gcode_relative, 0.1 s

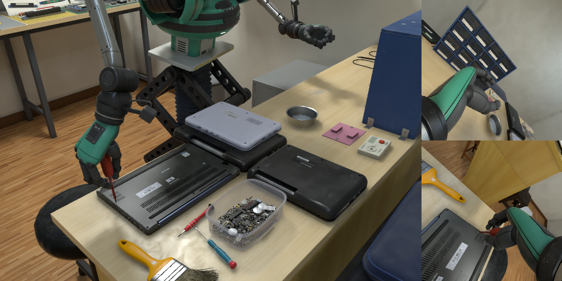R 205 -651 90, -7 23 -97, -17 -96 -22, 10, tips 16 33 124, 24 59 126, 6 57 125, -10 43 56, -22 42 51. L 363 211 207, 37 -93 -2, -93 -36 -3, 42, tips 15 -18 124, 23 -75 126, 6 -75 125, -10 -40 66, -21 -39 60. Base. Camera 765 -1092 584, -47 72 -51, 84 54 -2

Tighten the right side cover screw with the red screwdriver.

T1 G91 G1 X0.2 Y0.2 Z-0.9 A0.2 B0.5 C-4.8 S0.6
T2 G91 G1 X0.0 Y0.0 Z0.0 A0.0 B0.0 C0.0 S42.0
